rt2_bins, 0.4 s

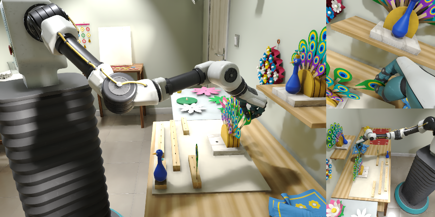R 540 -579 1006, 27 22 -94, 79 -60 9, 0, tips 15 39 124, 24 50 125, 7 50 125, -10 43 56, -22 41 51. Base. Camera -149 -1041 1332, 53 77 -35, 82 -57 -4

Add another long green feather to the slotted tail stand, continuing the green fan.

0 135 137 117 130 127 128 255 128 128 128 128 128 128 128 128 128 128 128 128 128 128 128 128 128 128
